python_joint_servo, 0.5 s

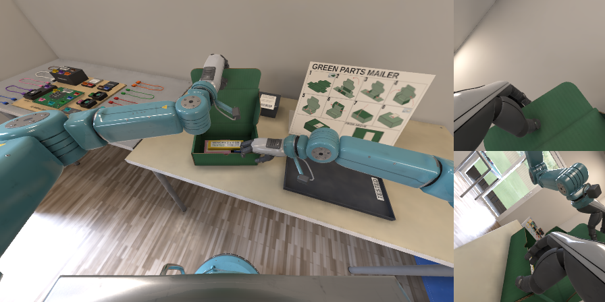R joints 68 54 -80 116 71 -26 -17, 470 -85 886, 28 28 -92, 26 90 35, 37, tips 15 21 124, 21 73 125, 4 73 126. L joints 85 25 -86 106 -16 -69 98, 636 7 1092, 81 -26 -53, -55 -1 -83, 9, tips 16 -33 124, 21 -62 127, 4 -52 125. Torso joints 270. Base. Head 0 52. Camera 156 0 1318, 62 0 -79, 0 -100 0
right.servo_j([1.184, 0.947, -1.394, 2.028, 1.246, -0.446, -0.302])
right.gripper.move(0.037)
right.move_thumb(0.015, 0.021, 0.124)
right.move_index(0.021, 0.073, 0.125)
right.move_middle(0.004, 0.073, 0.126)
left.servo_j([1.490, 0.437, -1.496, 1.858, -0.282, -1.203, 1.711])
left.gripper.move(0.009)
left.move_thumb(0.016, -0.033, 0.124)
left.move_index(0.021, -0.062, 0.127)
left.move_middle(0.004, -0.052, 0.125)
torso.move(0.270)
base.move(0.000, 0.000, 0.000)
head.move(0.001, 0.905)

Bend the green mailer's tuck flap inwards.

right.servo_j([1.185, 0.938, -1.401, 2.013, 1.252, -0.457, -0.306])
right.move_middle(0.004, 0.072, 0.127)
left.servo_j([1.363, 0.419, -1.578, 1.788, -0.675, -1.212, 1.865])
left.gripper.move(0.000)
left.move_thumb(0.017, -0.052, 0.118)
left.move_index(0.020, -0.043, 0.120)
left.move_middle(0.005, -0.047, 0.121)
